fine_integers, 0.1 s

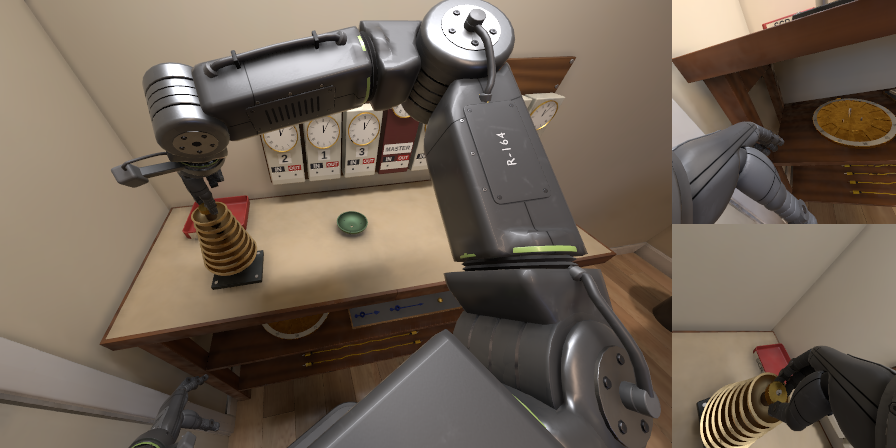R 510 -29 1052, 0 0 -100, 99 15 0, 17, tips 12 24 104, 20 55 106, 4 51 104, -9 36 47, -18 35 42. L 336 138 705, 1 -43 -90, -100 -5 1, 81, tips 13 10 103, 18 -89 104, 3 -89 105, -11 -90 102, -24 -88 86. Base. Head -33 44. Camera 122 -48 1312, 60 -39 -70, -55 -83 0
50994,-2881,105247,-20457,-23824,10,1687,1179,2363,10391,1999,5549,10598,440,5071,10377,-854,3584,4685,-1820,3488,4240,33585,13829,70535,20326,-19175,4407,8060,1261,1030,10331,1775,-8900,10427,335,-8950,10526,-1056,-9013,10209,-2366,-8786,8575,0,0,0,-5846,7726

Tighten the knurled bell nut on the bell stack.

50773,-2497,105274,-20449,-23794,20,4,2644,6349,7998,1652,2857,9356,440,3571,9577,-851,3575,4688,-1788,3489,4236,33566,13861,70540,20317,-19170,4423,8060,1260,1030,10331,1775,-8900,10427,335,-8950,10526,-1057,-9014,10209,-2367,-8786,8575,-2,8,2,-5840,7724
